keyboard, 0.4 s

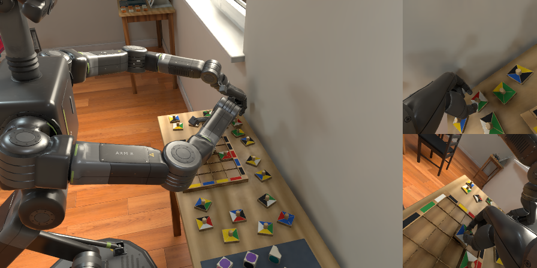R 21 734 961, 0 100 0, -33 0 94, 1, tips 16 35 124, 16 58 126, 7 44 64, -10 42 57, -22 41 52. L 137 731 1155, 0 100 0, -97 0 -22, 12, tips 15 -28 125, 15 -66 125, 7 -43 74, -10 -40 66, -22 -39 60. Base. Camera 781, -1 58 81, 100 1 0

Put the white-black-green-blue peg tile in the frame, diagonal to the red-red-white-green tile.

R> f9 z2 thumb -1 -9 3 index -1 10 2
